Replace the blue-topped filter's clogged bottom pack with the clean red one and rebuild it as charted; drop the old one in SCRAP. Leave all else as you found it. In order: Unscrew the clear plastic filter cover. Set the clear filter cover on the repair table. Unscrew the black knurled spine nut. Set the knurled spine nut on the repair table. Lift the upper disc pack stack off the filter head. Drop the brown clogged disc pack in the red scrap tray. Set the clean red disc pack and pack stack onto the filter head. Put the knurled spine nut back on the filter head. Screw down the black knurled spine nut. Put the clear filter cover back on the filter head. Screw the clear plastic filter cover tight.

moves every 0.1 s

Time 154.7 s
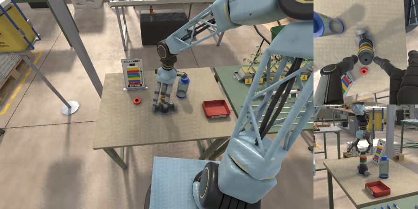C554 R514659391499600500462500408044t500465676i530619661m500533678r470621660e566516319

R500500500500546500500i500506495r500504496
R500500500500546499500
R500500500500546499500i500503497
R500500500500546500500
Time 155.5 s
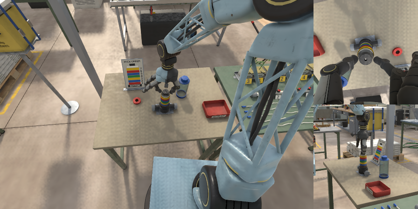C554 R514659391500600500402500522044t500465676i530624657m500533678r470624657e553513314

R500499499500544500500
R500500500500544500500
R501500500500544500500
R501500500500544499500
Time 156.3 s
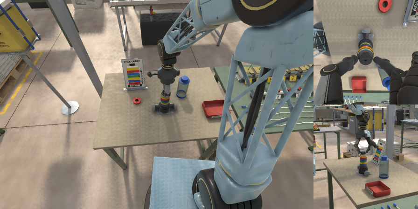C554 R514659391500600500502500600044t500465676i530625657m500533678r470624657e544512311

R500500500500544500500
R500500500500544500500
R500499500500544500500
R500500500500544500500
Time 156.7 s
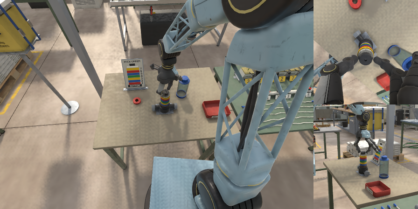C554 R514659391500600500564500577044t500465676i530625657m500533678r470624657e540512310

R500500500500544499500
R500500500500544499500
R500500500501544500500
R500500500501544500500
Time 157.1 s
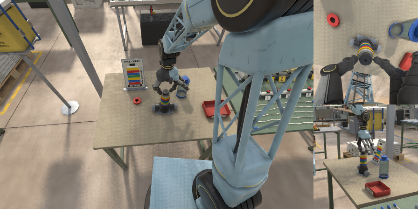C554 R514659391500600500598500519044t500465676i530625657m500533678r470624657e535512309

R500499500500544500500
R500500500500544500500
R500500500500544500500
R500500500500545500500
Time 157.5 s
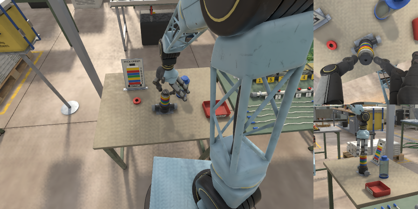C554 R514659391499600500588501453044t500465676i530625657m500533678r470624657e531513307

R500500500500545499500
R501500500500544499500
R500500500500544500500
R500500500500540500500
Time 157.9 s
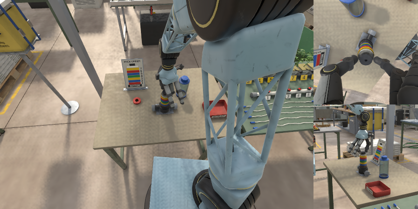C554 R514659391500600500539500408044t500465676i530625657m500533678r470624657e526513306

R500500500500523500500
R500499500500507500500
hold
R500500500
Rt500502500m500498500
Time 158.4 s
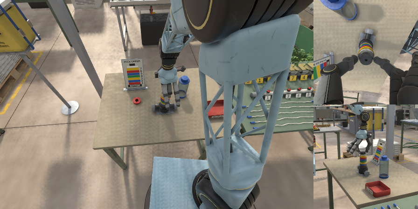C554 R514659391500600500527500404044t500465676i530625657m500533678r470624657e524513306

Rt500505500m500495500
Rt500509500m500492500
Rt500511500m500490500e496500498
Rt500501500m500499500
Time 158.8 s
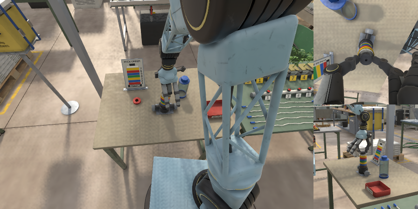C554 R514659391500600500527500404032t500472676i530625657m500528679r470624657e524513305

Rt500502499i500498502m500494498r500498502
Rt500507497i500494505m500486495r500495505
Rt500512496i500493506m500480493r500493506
R500500500500495500500t500511496i500492506r500492506
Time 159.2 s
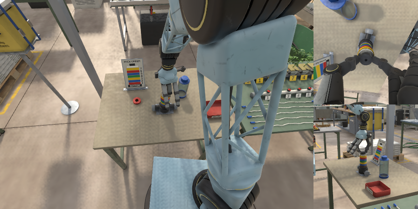C554 R514659391500600500528500404031t500472675i530619661m500526678r470619662e523514305

R500499500500479500500t500513496i500492506m500479493r500492506
R500499500500463500500i500492506r500492506
R500499500500457500500i500492505r500492505
R500499500500456500500i500492505r500492505
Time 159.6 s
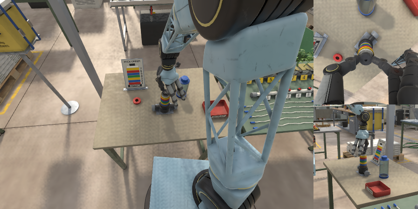C554 R514659391500600500574500432030t500472675i530609668m500526678r470609669e527513306

R500500500500455500500i500492505r500492505
R500500500500455500500i500492505r500492505
R501499500500456500500i500492504r500492504
R501499500500456500500i500492504r500495502
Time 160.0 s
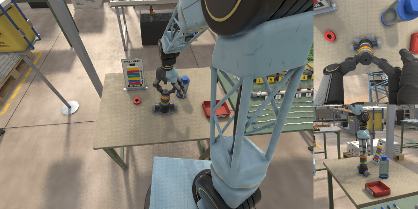C554 R514659391500600500600500494030t500472675i530600674m500526678r470599674e531512307

R500500500500456500500i500494503r500497501
R500500500499456500500i500496502r500496502
R500499500499455500500
R501500500500455501500
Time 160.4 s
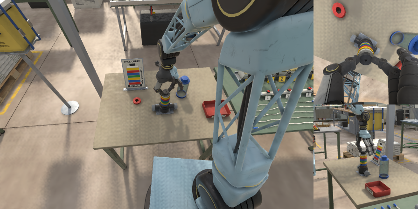C554 R514659391500600500581500559030t500472675i530595676m500526678r470595676e536512309

R501500500500456501500
R500500500500456500500
R500500500500455500500
R501500500500455500500
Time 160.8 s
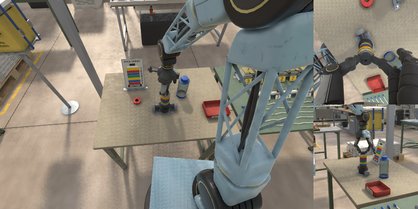C554 R514659391500600501526499597030t500472675i530595676m500526678r470595677e540512310

R501500500499456500500
R501500500499456500500
R501500500500456500500
R500500500500456500500
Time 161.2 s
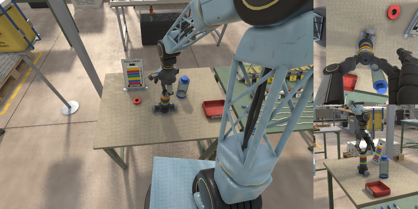C554 R514659391500600501460500591030t500472675i530595676m500526678r470595677e544512311

R500500500500455500500
R500500500499455500500
R500500500499456500500
R500500500500456500500
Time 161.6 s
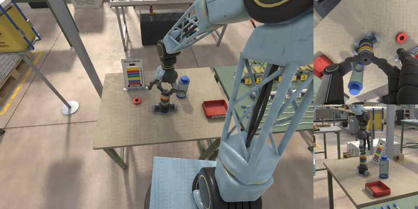C554 R514659391500600500411500545030t500472676i530595676m500526678r470595677e548513312

R500500500500455500500
R500500500500455500500
R500500500499456500500
R500500500499456500500
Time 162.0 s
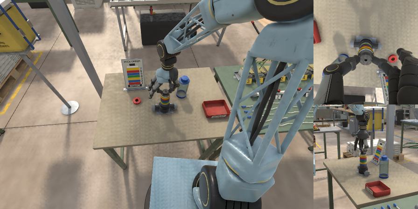C554 R514659391500600500402500479030t500472676i530595676m500526678r470595677e553513314

R500500500500456500500
R500500500500455500500
R500500500500455500500
R500500500500455500500e518504507
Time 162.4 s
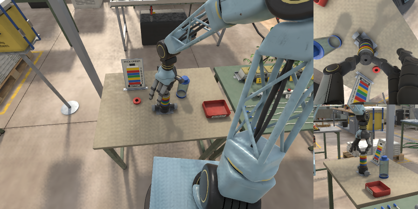C554 R514659391500600500438500422030t500472676i530595676m500526678r470595677e559514316

R500500500500454500500
R500500500499454500500
R500500500500454500500
R500500500500454500500
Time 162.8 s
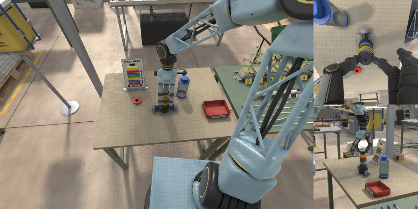C554 R514659391500600500504500400030t500472676i530595676m500526678r470594677e567517319

R500500500500454500500
R500500500500457500500
R500499500500473500500
R500498500e510504504
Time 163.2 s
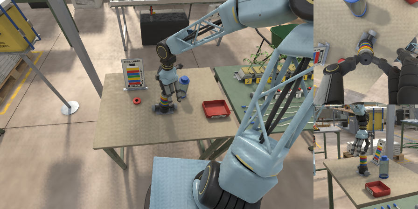C554 R513659391500600501552500415030t500472676i530595676m500526678r470594677e574519322

R500497500e510504503
R500497500e508503502
Re504502501
hold
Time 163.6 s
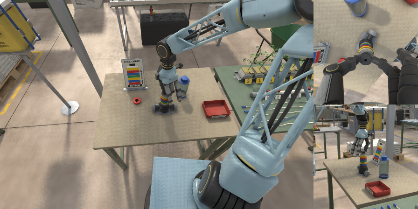C554 R514658391500600501551500414030t500472676i530595676m500526678r470594677e577520323

hold
hold
R500492500499501500500e506500498
R501484499500503500500e511499495
R506479498500506500500e508494487
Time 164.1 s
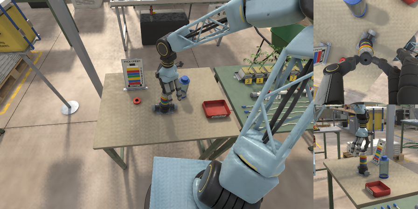C554 R514654391500600500549500413030t500472676i530595676m500526678r470594677e580520322

R512479497500509501500
R522488495500511501500
R535500493500512500500
R543513491499512500500
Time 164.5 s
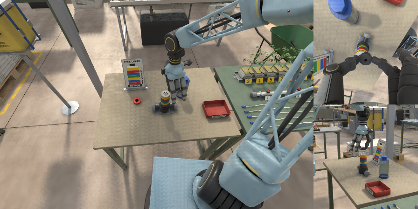C554 R523650389500600501535501406030t500472676i530595676m500526678r470594677e581516312

R545524490499512500500
R543533491500512499500
R539537492500512499500
R534541492500512500500
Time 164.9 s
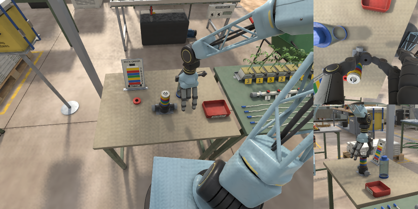C554 R542663385500600500517500402030t500472676i530595676m500526678r470594677e587517311

R531545493500512500500
R525548494500511499500
R519550495500511499500
R512549497501510499500
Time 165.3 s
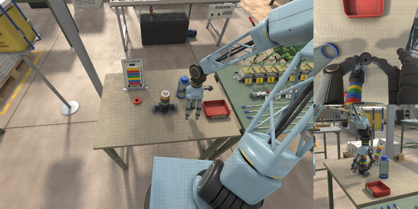C554 R553684382500600500500500400030t500472676i530595676m500526678r470594677e591524322

R507545498501507499500
R502536500500504499500
R500526500
R500516500
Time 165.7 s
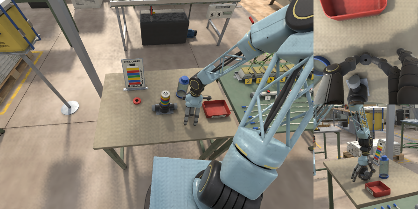C554 R555701382500600499492499400030t500472676i530595676m500526678r470594677e589532335

R500509500501500500500
R500504500
hold
hold
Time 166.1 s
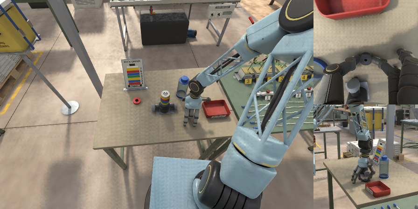C554 R555703382500600500492500400030t500472675i530595676m500526678r470594677e589533336

Rt500507498m500490497
Rt500499500m500499500
Rm500501500
Rt500499500
Rt500499500
R500500500m500501500
R500495500t500495500i500502499m500505500r500502499
R499489500t500491500i500515492m500509500r500516491
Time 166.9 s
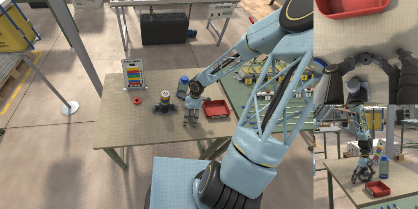C554 R555702382500600500492500400036t500469676i530595676m500529678r470595677e589532336

R499482500i500520489m500507500r500519489
R500480500t500495500i500520488m500504500r500519488
R501483500i500515489r500515489
R500489500i500510492r500512491
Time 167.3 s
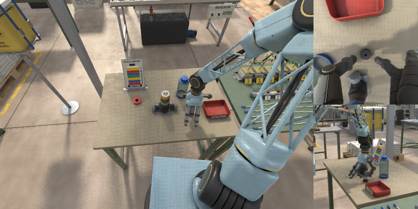C554 R555694382500600501492501400050t500462676i530617663m500536678r470616664e590528330

R500494500i500507494
Rr500504496
hold
Rr500501499
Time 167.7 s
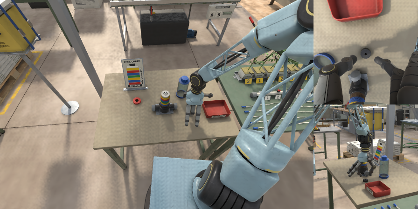C554 R555693382500600500492500400050t500462676i530624658m500536678r470623658e590527328

hold
Rt500492503i500496503m500508502r500496503
Rt500474506i500487510m500525505r500485512
Rt500457503i500479515m500537503r500474517
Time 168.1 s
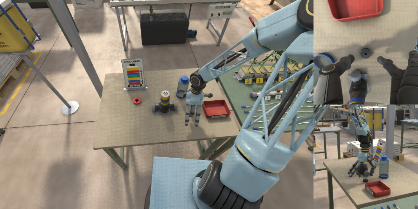C554 R555693382500600500492500400079t500449680i530616664m500551682r470616664e590527328

Rt500453498i500473516m500545498r500472517
Rt500467495i500478512r500479511
Rm500519496
Rt500493497
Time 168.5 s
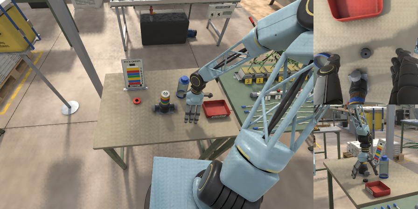C554 R555693382500600500492500400152t500410677i530592678m500589679r470592678e590527328

Rt500496498m500502499
R500499500t500499499i500497500m500499499r500497500
R500495500500501500500t500503499i500494500m500495500r500494500
R500488500500502500500t500507500i500491500m500492500r500492500
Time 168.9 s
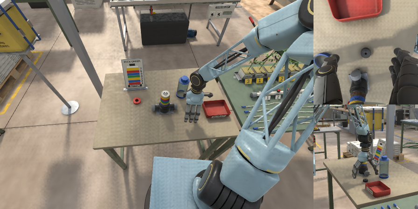C554 R555691382500600500491500400152t500411676i530586678m500587678r470586678e590527327

R500478500500504500500t500510500i500490500m500490500r500491500
R499470500499505500500t500510500i500490500m500490500r500490500
R497464501499507500500t500509500i500490500m500490500r500489500
R495461502500508500500t500507500i500490500m500490500r500489500
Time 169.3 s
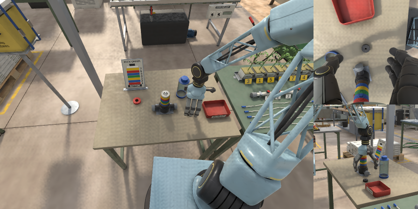C554 R554678382500600500482500402128t500422677i530573679m500574678r470573678e589521318

R491460502500509501500t500506500i500490500m500489500r500489500
R488461502499509501500t500506499i500490500m500489500r500489500
R484462504499509500500t500507499i500490500m500489500r500489500
R480464505499509500500t500508499i500489500m500489500r500489500
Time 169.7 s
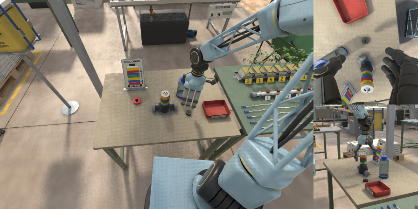C554 R548660383500600500469500405107t500430676i530561679m500560678r470560678e582514306

R475468505499509500500t500509500i500489500m500489500r500489500
R472472506500509501500t500509500i500489500m500489500r500488500
R468476508500509501500t500510500i500490500m500495500r500495500
R465480508499509500500t500510500i500496500m500495500r500495500
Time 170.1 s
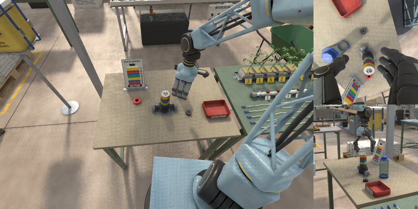C554 R535648387499600500456499410087t500440676i530549679m500550678r470549678e575510302

R462487509499508500500t500510500i500497500m500496500
R461493508500508501500t500510500m500497500
R464500508500509501500t500501500i500497500m500498500r500497500
R469507507500509500500t500500499i500499500r500499500
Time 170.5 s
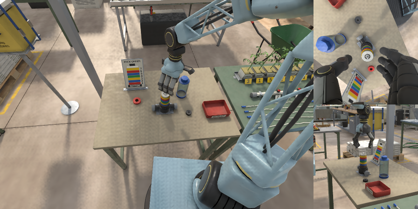C554 R519646390499600499444498417076t500447676i530547679m500547678r470546678e570512308

R477513505500509500500t500502500
R485516503500509501500i500499500m500499500r500499500
R493522501500508501500t500508499i500496499m500496499r500496499
R499529501500507500500t500502500i500500499m500500499r500501500
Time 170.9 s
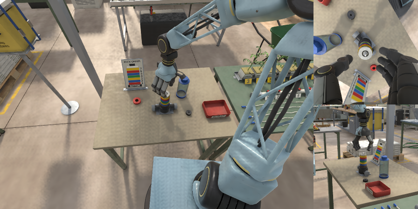C554 R513655391499600498434498425070t500451676i530545678m500545678r470544678e568515316

R500532500500505500500t500501500i500501500m500501500r500501500
R501533500500503500500
R501533499r500501500
R500533500
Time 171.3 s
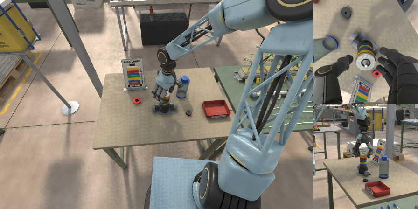C554 R514670391499600498431498428072t500451676i530547678m500547678r470546678e567520326

R500531500
R500528500
R500523499
R501517499
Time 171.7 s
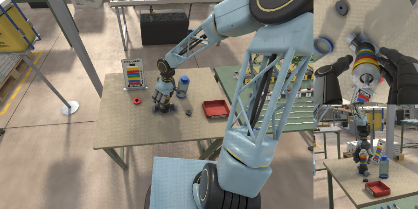C554 R514681391499600498431498428072t500451676i530547678m500547678r470546678e566526334

R500512499
R500508500
R500504501
R500501500
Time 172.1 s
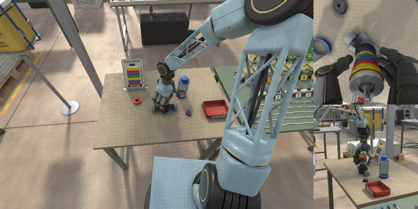C554 R514684391499600498431498428072t500451676i530547678m500547678r470546678e565528337

hold
R500500500
Rt500502500i500498500m500498500r500498500
Rt500505500i500495500m500495500r500495500
Rt500509500i500491500m500491500r500491500
Rt500511500i500489500m500489500r500489500
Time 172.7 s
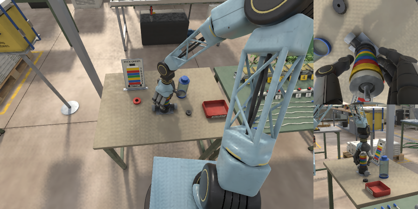C554 R514685391499600498431498428064t500455676i530542678m500542678r470542678e565528337

Rt500512500i500488500m500488500r500488500
Rt500512500i500488500m500488500r500488500
Rt500499500i500488500m500501500r500488500
Ri500489500m500501499r500489500
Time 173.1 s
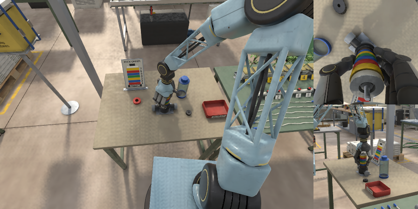C554 R514684391499600498431498428052t500461677i530528678m500537679r470528678e565528337

Rt500507498i500500499m500494498r500500499
Rt500514497i500500498m500490498r500501499
Rt500519495i500498498m500488498r500499498
R500500500500501500500t500517496
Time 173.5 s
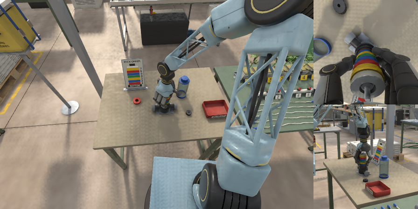C554 R514685391499600498431498428051t500464676i530525677m500538678r470524677e565528337

R500498499i500496499m500486498r500497499
R499492499t500516496m500485497
R499484499
R500473499
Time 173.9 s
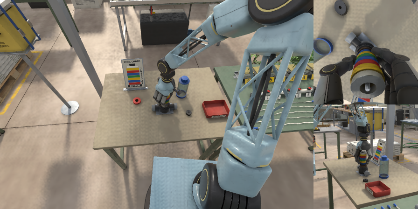C554 R514680391499600498430498429050t500464676i530524677m500538679r470523676e566526335

R500464499
R499459499
R499459499
R499462499
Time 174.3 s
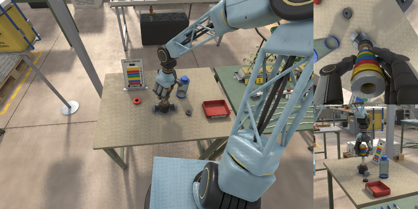C554 R514663391499600499430498428050t500464676i530524677m500538679r470523676e567519324

R499467500
R500475500
R501484500
R500491500
